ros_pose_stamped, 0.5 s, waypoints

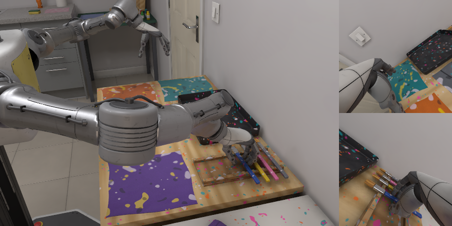R 740 -243 826, 18 0 -98, 98 -2 18, 22, tips 15 31 134, 25 69 135, 6 70 135, -11 70 131. L 578 347 1007, 0 0 -100, -100 0 0, 104, tips 9 10 133, 25 -112 135, 7 -113 135, -11 -113 131. Base. Camera 375 -924 1427, 18 85 -49, 97 -22 -4
right_pose: {position: {x: 0.7396, y: -0.2430, z: 0.8261}, orientation: {x: 0.713, y: 0.695, z: 0.063, w: 0.064}}
right_gripper: {position: 0.0220}
right_thumb: {thumb_x: 0.0154, thumb_y: 0.0313, thumb_z: 0.1343}
right_index: {index_x: 0.0249, index_y: 0.0691, index_z: 0.1350}
right_middle: {middle_x: 0.0061, middle_y: 0.0699, middle_z: 0.1353}
right_ring: {ring_x: -0.0110, ring_y: 0.0703, ring_z: 0.1314}
left_pose: {position: {x: 0.5783, y: 0.3468, z: 1.0068}, orientation: {x: 0.707, y: -0.707, z: 0.000, w: 0.001}}
left_gripper: {position: 0.1037}
left_thumb: {thumb_x: 0.0088, thumb_y: 0.0099, thumb_z: 0.1331}
left_index: {index_x: 0.0249, index_y: -0.1125, index_z: 0.1348}
left_middle: {middle_x: 0.0065, middle_y: -0.1125, middle_z: 0.1353}
left_ring: {ring_x: -0.0113, ring_y: -0.1132, ring_z: 0.1313}
base: {forward: 0.0000, left: 0.0000, turn_left: 0.000}

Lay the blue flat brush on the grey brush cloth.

right_pose: {position: {x: 0.7437, y: -0.2427, z: 0.8263}, orientation: {x: 0.713, y: 0.695, z: 0.063, w: 0.060}}
right_gripper: {position: 0.0113}
right_thumb: {thumb_x: 0.0161, thumb_y: 0.0373, thumb_z: 0.1346}
right_index: {index_x: 0.0247, index_y: 0.0645, index_z: 0.1358}
right_middle: {middle_x: 0.0061, middle_y: 0.0638, middle_z: 0.1359}
right_ring: {ring_x: -0.0110, ring_y: 0.0644, ring_z: 0.1314}
left_pose: {position: {x: 0.5784, y: 0.3466, z: 1.0069}, orientation: {x: 0.707, y: -0.707, z: 0.000, w: 0.001}}
base: {forward: -0.0002, left: 0.0000, turn_left: 0.000}
